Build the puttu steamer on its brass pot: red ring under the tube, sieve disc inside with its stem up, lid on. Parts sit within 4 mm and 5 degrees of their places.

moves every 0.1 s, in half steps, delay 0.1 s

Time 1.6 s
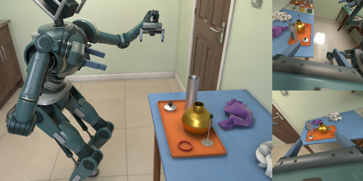C527 R467573460591538516516504401110e392617425 L517587576491546412400498510110e473609654

hold
B504498500
B513492500
B525485500
B537479500
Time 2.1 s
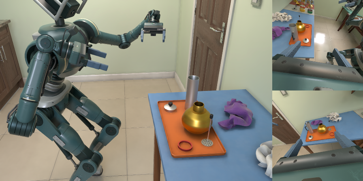C527 R470572458591538516516504401110e394617423 L520587574491546412400499510110e475609652

B546474500
B550471500
B550471500
B546473500
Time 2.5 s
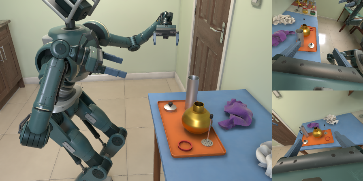C527 R488573442591538516516505401110e410617409 L538587558491546412400498510110e491609637

B540477500
B531482500
B519489500
hold
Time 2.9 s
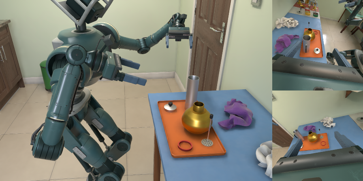C527 R502573429591539517516505401110e425617395 L552587545490546412401498510110e507609623

hold
hold
hold
hold
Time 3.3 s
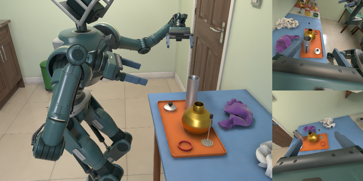C527 R502573429591538516516504401110e427617394 L552587545491546412400498510110e508609622

hold
R502502499500500500460
R519512494500502504460
R537526489499506509460
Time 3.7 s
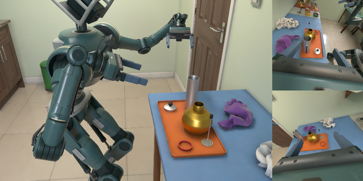C527 R503573429591539516516505401099e427617394 L552587545491546412400498510110e508609622

R554542490499508513460
R569558493501510517460
R574568500499510518460
R573572508499510518460e492412471
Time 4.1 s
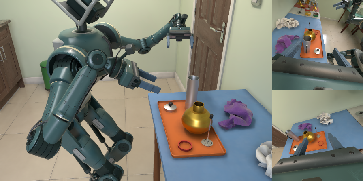C527 R516584427587549510509506401063e425611391 L552587545491546412400498510110e508609622

R558566510500510515461e501412476
R542558508500508511500e527470493
R537552511500508511500e556530505
R540564518501508513500e574558517
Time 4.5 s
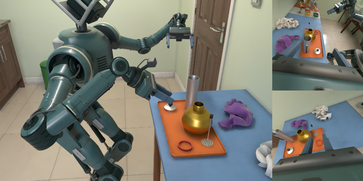C527 R528598429581558504502505400027e427597387 L552587545491546412400499510110e508609622

R544578527500510515500e583566526
R541590535499510518500e579564534
R536594539500512520500e572556537
R527596539500514522500
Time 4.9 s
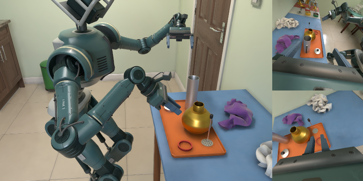C527 R537616436573568499494505400020e444611392 L552587545491546412400498510110e508609622

R519596540499512522500
R516594532498512520500
R514590522500512520500
R512574512501510517500
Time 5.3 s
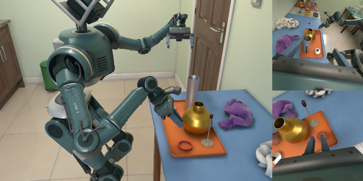C527 R541637444561579491483502401020e456621401 L552587545491546412400498510110e508609622

R508554503501508513500
R504530500500504506500
hold
R500500500
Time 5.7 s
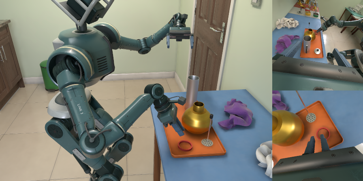C527 R543647445554584489479500402020e459626406 L552587545491546412400498510110e508609622

R500498500500500500500
hold
R500500500
hold
R502504499
R509516501
R516528502
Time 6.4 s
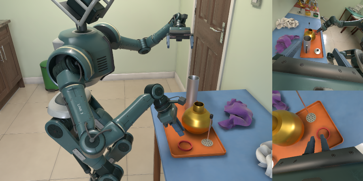C527 R543647445554584488479500402020e459626406 L552587545491546412400498510110e508609622

R520536500
R520538500
R515532500
R511522500
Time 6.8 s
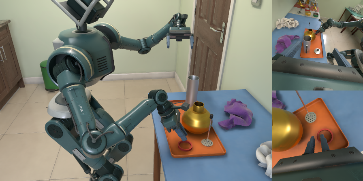C527 R547654445553584488479500402020e459628408 L552587545491546412400498510110e508609622

R508512499
hold
hold
R500500500500500500480
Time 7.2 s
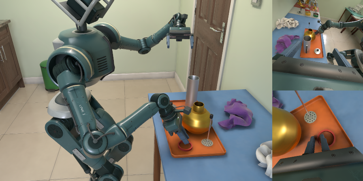C527 R549658445553584489479500402020e459629409 L552587545491546412400498510110e508609622

hold
hold
hold
hold
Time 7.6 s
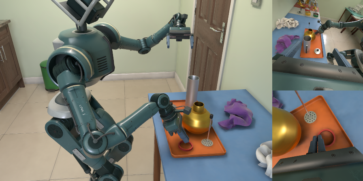C527 R549658445553584488479500402004e459629409 L552587545491546412400498510110e508609622

hold
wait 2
R500478500
R500454500
R502432504
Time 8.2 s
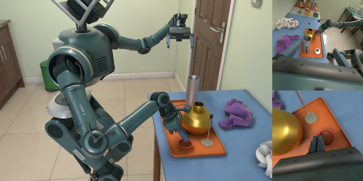C527 R549654445554584488479500402004e460629409 L552587545491546412400498510110e508609622

R504416509500498500500
R510406518500496500500
R515404526500494500500e558454508
R523410538501492502500e562444509
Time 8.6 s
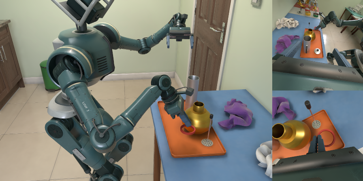C527 R550635448554584490481500402004e467623409 L552587545491546412400498510110e508609622

R528420551501492502500e566434513
R539444568500490500500e567450530
R547472580500490500500
R547498582500490500500
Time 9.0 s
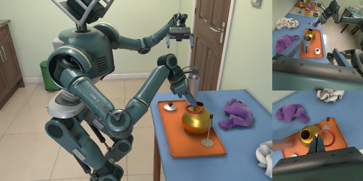C527 R557621461554584493488500401004e482611413 L552587545491546412400499510110e508609622

R541510572501492497500
R532512556501494497500
R522510536
R510506520500498500500
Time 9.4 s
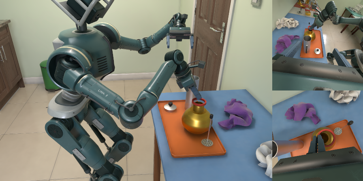C527 R565622475554584496493500400004e491609425 L552587545491546412400498510110e508609622

hold
hold
hold
R497504499
R497510497
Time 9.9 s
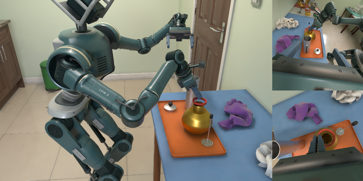C527 R566623477554584496494500400004e493609427 L552587545491546412400498510110e508609622

R497512497
R499512498
R500510500
R500508500
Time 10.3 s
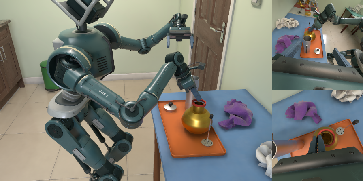C527 R565625477554584496494500400004e492611426 L552587545491546412400498510110e508609622

hold
hold
R500502500500500500510
hold
